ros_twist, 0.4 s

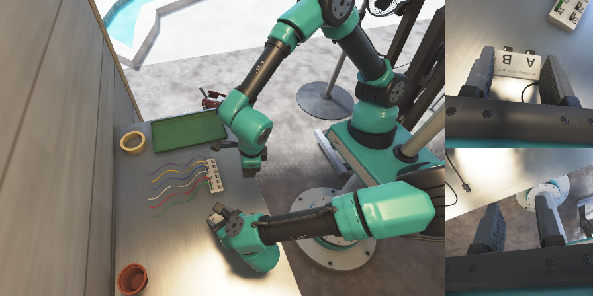R 620 -80 124, -1 0 -100, -33 -95 0, 37. L 753 14 46, 28 -77 -57, -95 -32 -4, 54. Camera 823 278 774, -19 -57 -80, -94 34 -2

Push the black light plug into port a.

right_twist: {linear: {x: 0.027, y: 0.083, z: -0.023}, angular: {x: 0.00, y: 0.00, z: 0.00}}
right_gripper: {position: 0.037}
left_twist: {linear: {x: -0.081, y: 0.126, z: 0.111}, angular: {x: 0.18, y: -0.43, z: 0.19}}
left_gripper: {position: 0.044}
